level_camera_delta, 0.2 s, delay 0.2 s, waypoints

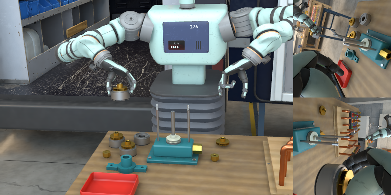R -105 435 1343, 2 77 -64, 100 0 2, 53, tips 13 7 105, 17 73 105, 3 72 105. L 248 435 1275, -12 91 -40, 96 0 -28, 36, tips 12 -6 104, 13 -73 105, 5 -36 62. Base. Camera 673, -1 32 95, 100 4 0

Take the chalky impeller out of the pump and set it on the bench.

R499500500500500500485t500520498i500487499m500494499 L501500501500500500499t500500500i500501500m500500500 B500500500
